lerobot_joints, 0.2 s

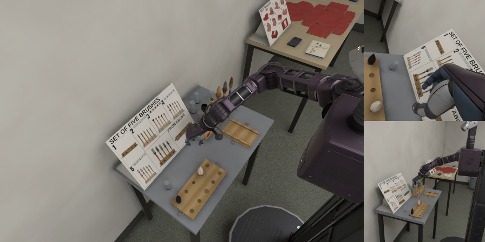R joints 65 29 -87 103 41 -59 48, 498 14 197, -1 -1 -100, 83 56 -2, 19, tips 13 18 104, 12 61 106, 5 37 62, -8 33 56, -18 33 50. Torso joints 775. Base. Camera 182 496 1058, 39 -50 -77, -84 -54 -7
{"j1.pos": 65.3, "j2.pos": 29.5, "j3.pos": -87.3, "j4.pos": 102.8, "j5.pos": 40.7, "j6.pos": -59.1, "j7.pos": 48.2, "grip.pos": 23, "thumb_x.pos": 12.6, "thumb_y.pos": 17.9, "thumb_z.pos": 103.9, "index_x.pos": 12.5, "index_y.pos": 61.2, "index_z.pos": 105.5, "middle_x.pos": 5.2, "middle_y.pos": 36.9, "middle_z.pos": 62.5, "ring_x.pos": -8.2, "ring_y.pos": 33.4, "ring_z.pos": 55.5, "little_x.pos": -17.6, "little_y.pos": 33.2, "little_z.pos": 50.0, "t1.pos": 774.7, "forward.pos": 0.0, "left.pos": 0.0, "turn_left.pos": 0.0}

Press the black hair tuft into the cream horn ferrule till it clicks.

{"j1.pos": 62.3, "j2.pos": 20.9, "j3.pos": -88.0, "j4.pos": 97.2, "j5.pos": 36.2, "j6.pos": -59.2, "j7.pos": 49.8, "grip.pos": 23, "thumb_x.pos": 13.2, "thumb_y.pos": 17.2, "thumb_z.pos": 104.2, "index_x.pos": 12.3, "index_y.pos": 60.6, "index_z.pos": 105.5, "middle_x.pos": 5.1, "middle_y.pos": 37.1, "middle_z.pos": 62.7, "ring_x.pos": -8.3, "ring_y.pos": 33.3, "ring_z.pos": 55.4, "little_x.pos": -17.8, "little_y.pos": 33.2, "little_z.pos": 49.8, "t1.pos": 774.7, "forward.pos": 0.1, "left.pos": 0.0, "turn_left.pos": 0.0}
